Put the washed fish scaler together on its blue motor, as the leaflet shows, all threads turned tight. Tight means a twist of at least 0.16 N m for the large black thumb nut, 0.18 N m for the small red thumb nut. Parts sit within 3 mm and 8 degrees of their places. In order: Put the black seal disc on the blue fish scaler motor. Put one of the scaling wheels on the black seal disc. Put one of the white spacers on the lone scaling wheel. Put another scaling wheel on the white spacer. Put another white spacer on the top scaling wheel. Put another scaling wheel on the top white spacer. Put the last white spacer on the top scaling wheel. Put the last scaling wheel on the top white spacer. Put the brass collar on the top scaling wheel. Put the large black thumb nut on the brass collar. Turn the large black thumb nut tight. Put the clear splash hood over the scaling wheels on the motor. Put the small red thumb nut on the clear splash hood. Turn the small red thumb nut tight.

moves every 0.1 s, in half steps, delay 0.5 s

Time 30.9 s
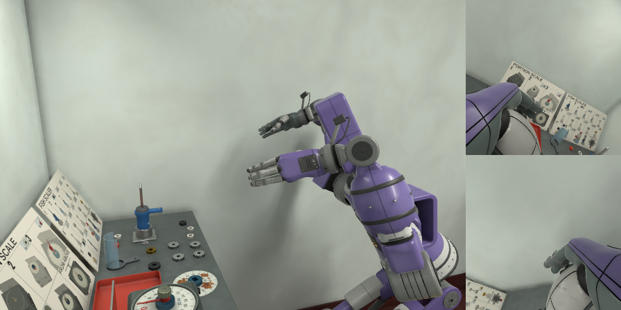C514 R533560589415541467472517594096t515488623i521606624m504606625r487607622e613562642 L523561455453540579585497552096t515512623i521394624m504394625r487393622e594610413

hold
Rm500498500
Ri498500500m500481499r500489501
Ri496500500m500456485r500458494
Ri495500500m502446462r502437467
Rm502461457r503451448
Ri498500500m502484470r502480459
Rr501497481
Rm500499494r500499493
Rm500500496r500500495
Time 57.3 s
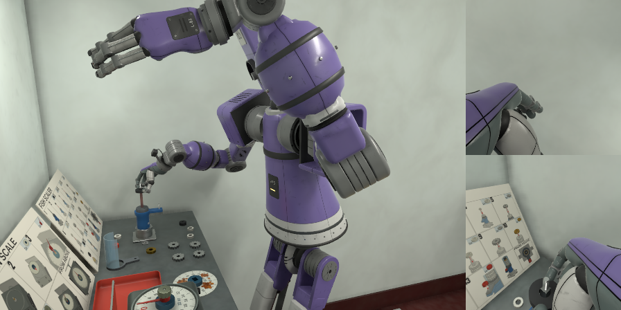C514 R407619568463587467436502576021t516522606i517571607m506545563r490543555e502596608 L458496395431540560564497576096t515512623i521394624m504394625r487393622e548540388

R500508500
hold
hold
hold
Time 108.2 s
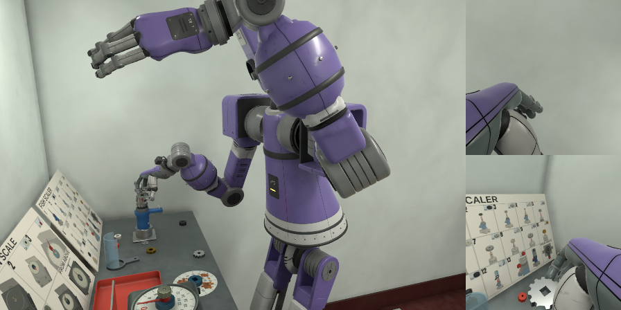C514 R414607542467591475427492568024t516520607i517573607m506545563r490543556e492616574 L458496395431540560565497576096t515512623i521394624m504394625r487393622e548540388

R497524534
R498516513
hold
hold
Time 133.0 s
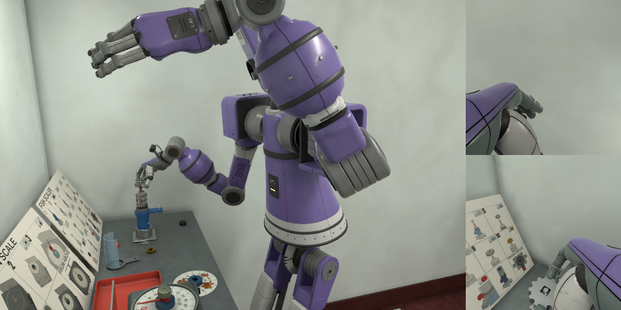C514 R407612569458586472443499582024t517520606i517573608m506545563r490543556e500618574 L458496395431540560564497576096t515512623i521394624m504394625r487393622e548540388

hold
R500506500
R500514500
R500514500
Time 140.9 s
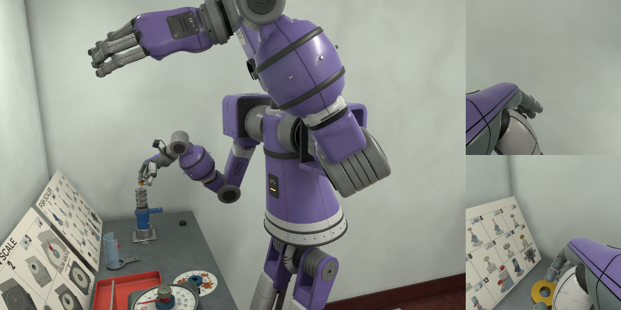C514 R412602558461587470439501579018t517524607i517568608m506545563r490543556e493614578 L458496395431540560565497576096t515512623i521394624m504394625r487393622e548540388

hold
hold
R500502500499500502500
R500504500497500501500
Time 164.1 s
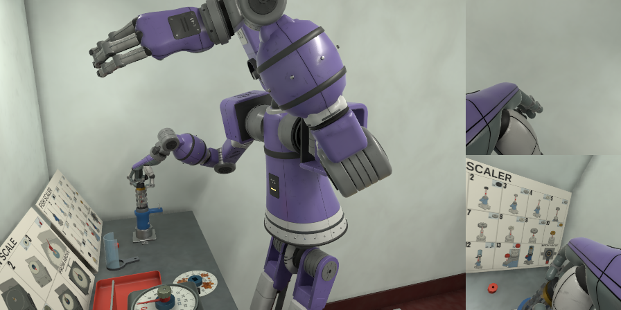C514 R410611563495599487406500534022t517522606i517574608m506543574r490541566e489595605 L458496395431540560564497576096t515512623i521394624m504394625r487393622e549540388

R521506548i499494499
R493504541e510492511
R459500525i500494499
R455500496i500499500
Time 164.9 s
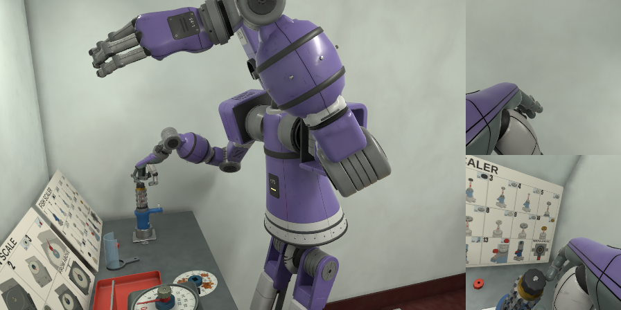C514 R407612574495599487406500534022t516520606i517571607m506543574r490541566e493594608 L458496395431540560564497576096t515512623i521394624m504394625r487393622e548540388

R535500455t520502500
R536502491t513502498
R520504527t501500500
R499504535t497499500
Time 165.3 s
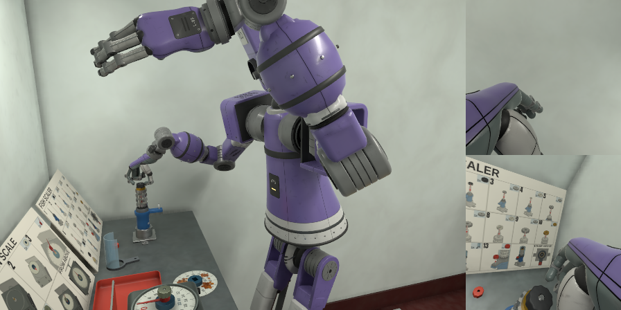C514 R405611569496599487406500534023t501520606i517573607m506543574r490541566e487592606 L459495396431540560565497576096t515512623i521394624m504394625r487393622e548540388

R487504527t496499501
R488502512i499497500
hold
hold
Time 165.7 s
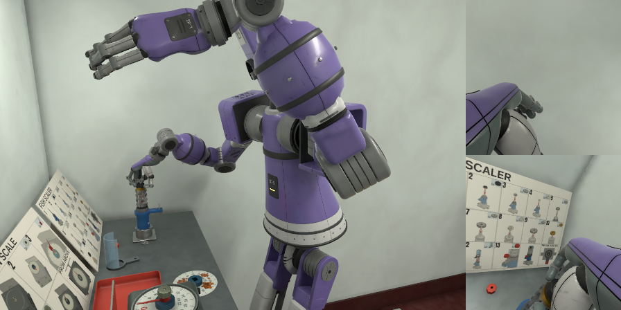C514 R410611566494599487406499533023t520522606i518576608m506543574r490541566e491594606 L458496394431540560564497576096t515512623i521394624m504394625r487393622e549540388

hold
Rt500503500i500497500
Rt500505500i500495500
Ri500495500
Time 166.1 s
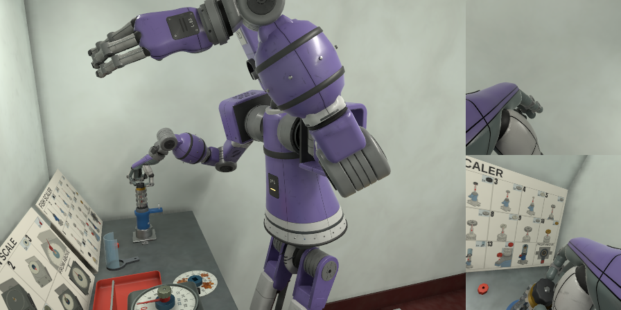C514 R408612569495599487406500534022t517521606i517572608m506543574r490541566e491594607 L458496395431540560564497576096t515512623i521394624m504394625r487393622e548540388

Ri501495500
R500500500t500500499i501497498
Rt501507497i502490495m500500498r500500498
Rt502515494i503485492m500500497r500500497
Rt502517494i503483492m500500497r500500497
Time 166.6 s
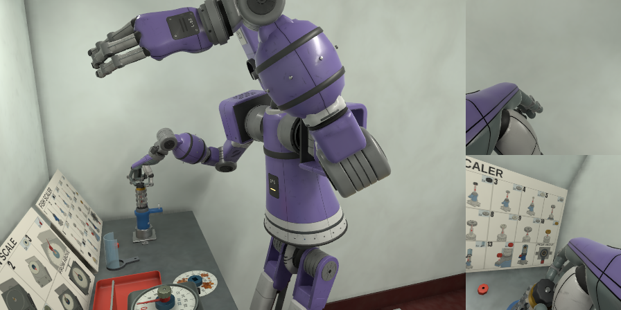C514 R408612569495599487406500534017t517524606i517569608m506543574r490541566e491594607 L458496395431540560564497576096t515512623i521394624m504394625r487393622e548540388

Rm500500497r500500497
R501498498500508500500t501511496i502487494m500500497r500500497
R501500498500516500500t500508497i501489496m500500497r500500497
R500500500500522500500t501510496i501487494m500500497r500500497
R500500500500526500500t503512496i502486494m500500497r500501497e484500492
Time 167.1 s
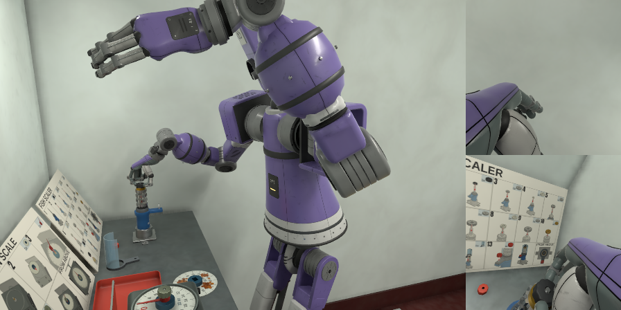C514 R408612569495599487406500534015t517526606i518568608m506543571r490541563e491594607 L458496395431540560565497576096t515512623i521394624m504394625r487393622e548540388

R500500500500530500500t504514494i503484492m500500497r500501497
R500500500500528500500t505516494i503482491m500500497
R500500500500522500500t506518493i504481490m500501498r500501499
R500500500500514500500i504481490m500501498
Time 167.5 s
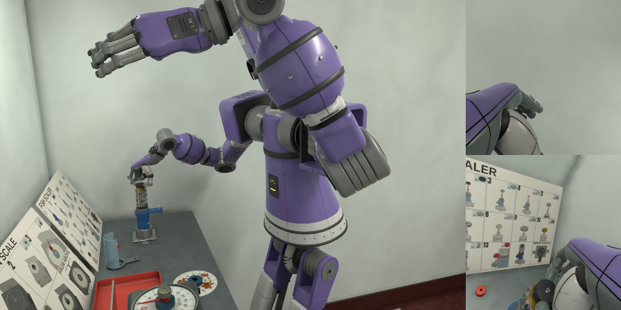C514 R408612569494599487410500543015t515526606i517568608m506544568r490541559e490595605 L458496395431540560564497576096t515512623i521394624m504394625r487393622e548540388

R500500500500512500500m500501499r500501499
R497500496500510500500
R499500497502510501500
R499500497502510501500
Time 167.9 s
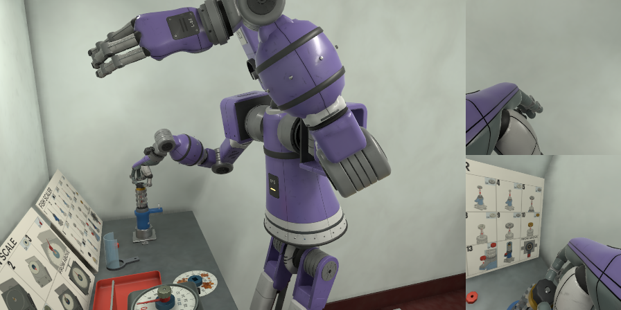C514 R408612569492599488419500559015t513526606i518567608m506544564r490542556e486595603 L458496395431540560564497576096t515512623i521394624m504394625r487393622e548540388

R498500499500516500500
R498500499500522500500t509517493
R498500499500520500500
R500500500500516500500
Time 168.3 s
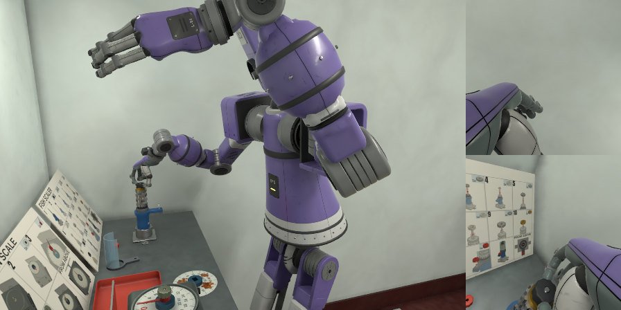C514 R408612569490599490425500566015t513526606i520567608m506545563r490543556e485596602 L458496395431540560564497576096t515512623i521394624m504394625r487393622e548540388

R500500500500512500500
R500500500500510500500t510518492
R500500500500510500500
R500500500500500500500
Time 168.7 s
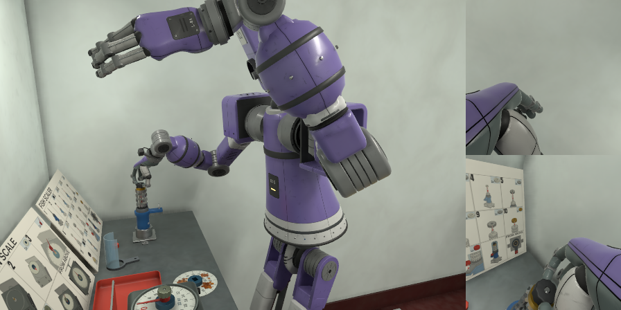C514 R408612569489599491433500574014t512526606i521566608m506545563r490543556e482597599 L458496395431540560564497576096t515512623i521394624m504394625r487393622e548540388

hold
hold
Rt510518492
hold
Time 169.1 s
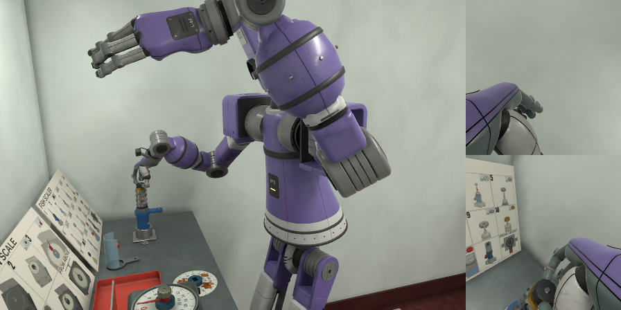C514 R408612569489599491439500579014t513527606i521567608m506545563r490543556e481597598 L458496395431540560564497576096t515512623i521394624m504394625r487393622e548540388

Rt508516494i500482490
Rt503507498i500493497
Rt498500500i501500500
R500498500t499499500i501501500
Rt499498500i500502500
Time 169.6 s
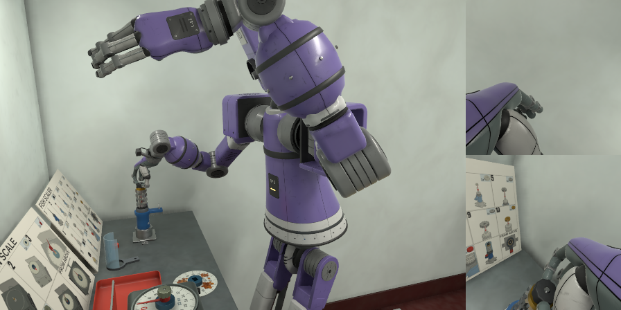C514 R408612569489599491437500578015t516526607i521566608m506545563r490543556e481597598 L458496395431540560564497576096t515512623i521394624m504394625r487393622e548540388

R500498500500500500500t500497500i500502499
Rt499495501i499505500m500500501r500500501
R503490499t500493500i497507500m500499505r500498505
R504478495t502496500i497505500m500500506r500499505
R504466473493494505500t502498499i497502499m500500506r500499505
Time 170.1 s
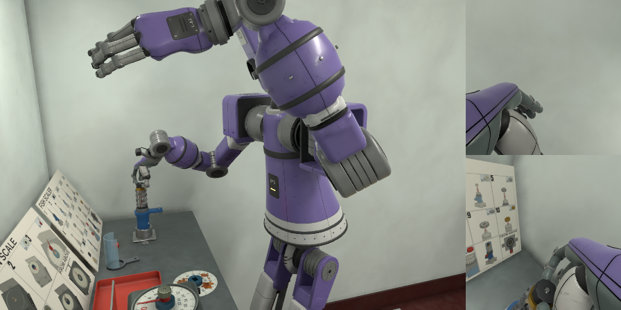C514 R408612569489599491437500578017t514524607i521569609m506545563r490543556e481597598 L458496395431540560564497576096t515512623i521394624m504394625r487393622e548540388

R506458445483484512500m500500506r500499505
R507468430476480517500m500499505r500499505
R505484425474480521500t501500500i499500500
R504498427475484524500e526530479
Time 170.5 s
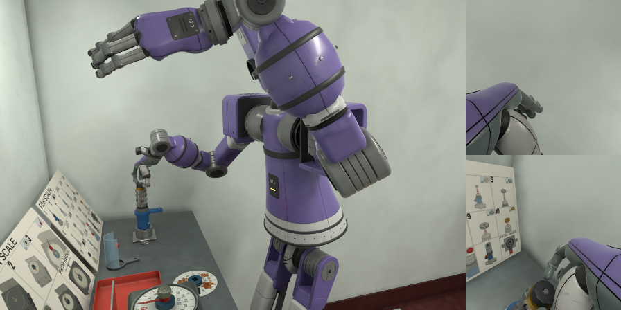C514 R408609569489599491437500578026t514518607i519575608m506544567r490541560e480597598 L458496395431540560565497576096t515512623i521394624m504394625r487393622e548540388

R504506427476490526500e535532479
R504512427477498529500
R505514425479504530500
R504518427480512528500
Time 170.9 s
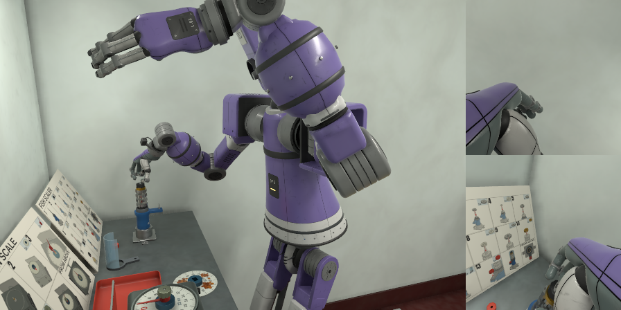C514 R409603555480594474428503569026t516518606i517575608m506543574r490540565e480601593 L458496395431540560564497576096t515512623i521394624m504394625r487393622e548540388

R504518433481518526500
R505520436480524524500
R505522436481526522500e529534432
R503524430481526520500e527530426
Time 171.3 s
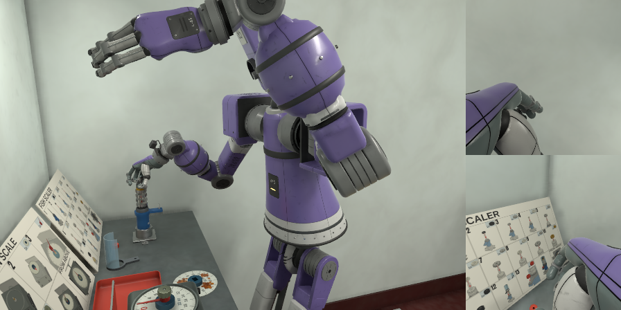C514 R409604538462583459425499566026t516518607i516575608m506543574r490540566e488608587 L458496395431540560564497576096t515512623i521394624m504394625r487393622e549540388

R503530426481526517500e526526419
R503530435486518511500
R501530452
R499518475
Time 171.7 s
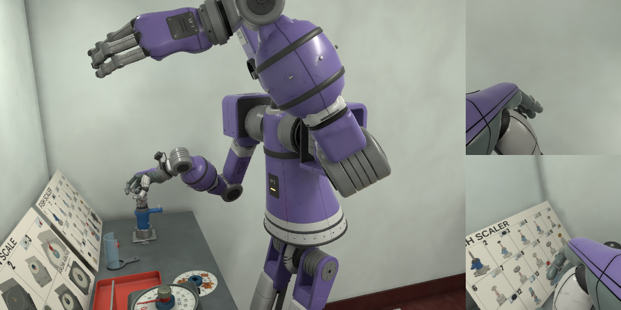C514 R410608524442569456438497578026t516518607i516575608m506543574r490540566e495617574 L458496395431540560564497576096t515512623i521394624m504394625r487393622e548540388

R500508491
hold
hold
hold
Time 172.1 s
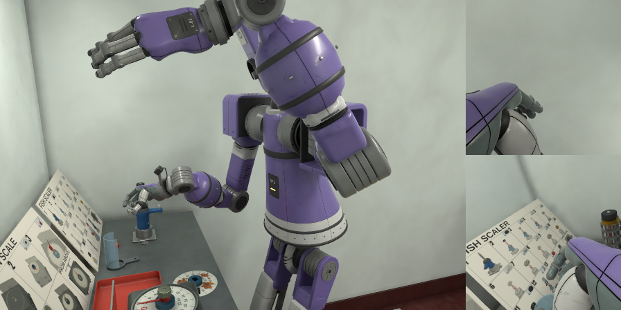C514 R410614510431559458448500585026t516518607i516575608m506543574r490540566e499621560 L458496395431540560564497576096t515512623i521394624m504394625r487393622e548540388

R499500502 B494500494
B482500485
R503498504499500502500 B475500478
B478500482
hold
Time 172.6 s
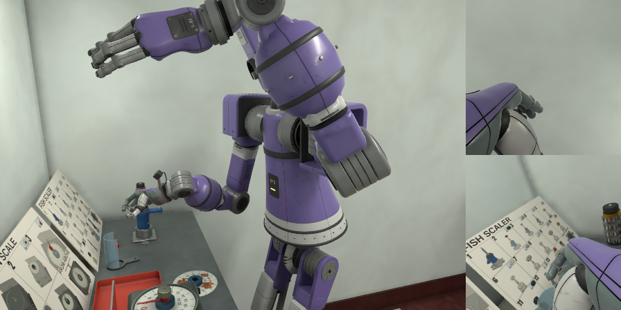C514 R410615509431559458448500585026t516518607i516575608m506543574r490540566e499621559 L458496395431540560564497576096t515512623i521394624m504394625r487393622e548540388

hold
hold
hold
hold
